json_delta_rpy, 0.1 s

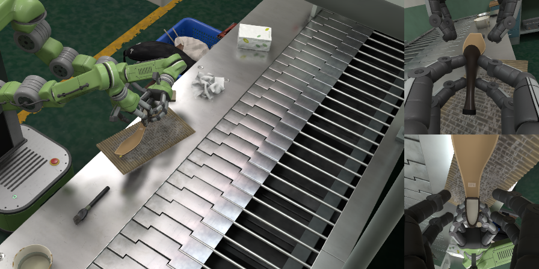R 689 90 944, 19 36 -91, -95 -17 -27, 55, tips 18 -35 147, 18 36 146, -18 36 146, -18 -36 146. L 689 148 906, 22 -96 -15, -95 -18 -27, 13, tips 18 14 145, 18 -15 144, -18 -13 145, -18 12 145. Camera 1449 -866 2230, -31 59 -74, 84 54 8

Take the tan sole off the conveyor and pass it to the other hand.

{"right": {"position": {"x": 1.2, "y": 3.9, "z": -9.2}, "rotation": {"roll": 0.9, "pitch": 0.4, "yaw": -0.5}, "grip": 0.41}, "left": {"grip": 0.00}}
